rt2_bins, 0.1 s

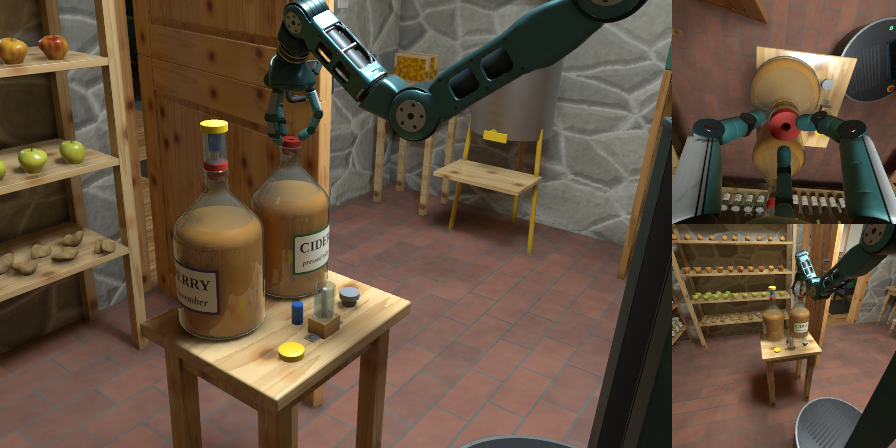R 592 -202 333, 0 0 -100, -62 78 -1, 46, tips 0 -34 153, 22 12 149, -30 17 153. Base. Camera 298 989 656, 15 -91 -39, -98 -17 3

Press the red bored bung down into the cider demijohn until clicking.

0 128 128 128 128 128 128 152 128 128 128 130 129 128 128 128 128 128 128 128
